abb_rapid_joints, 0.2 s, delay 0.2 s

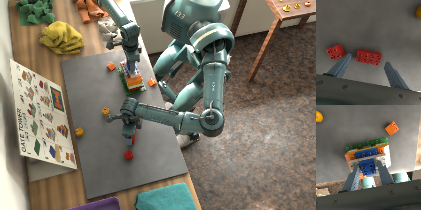R joints 93 9 -91 110 -88 88 103, 325 42 134, 1 0 -100, -4 -100 0, 42. L joints 77 66 -87 106 83 -83 9, 427 325 58, -1 0 -100, -53 -85 0, 81. Torso joints 342. Base. Camera 626 932 1373, -23 -45 -86, -92 38 5
T_ROB_R: MoveAbsJ [92.5,8.9,-91.3,109.7,-88.5,88.3,102.9], vmax, fine, tool0;
T_ROB_R: g_MoveTo 41.6;
T_ROB_L: MoveAbsJ [76.9,66.0,-87.0,106.4,82.7,-83.3,8.7], vmax, fine, tool0;
T_ROB_L: g_MoveTo 81.5;
Set_torso [342.1];
Set_base [0.0,0.0,0.0];

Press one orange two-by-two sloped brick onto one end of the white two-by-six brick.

T_ROB_R: MoveAbsJ [94.6,10.0,-88.8,109.8,-85.5,90.1,104.9], vmax, fine, tool0;
T_ROB_R: g_MoveTo 49.6;
Set_base [-0.2,-0.1,0.0];
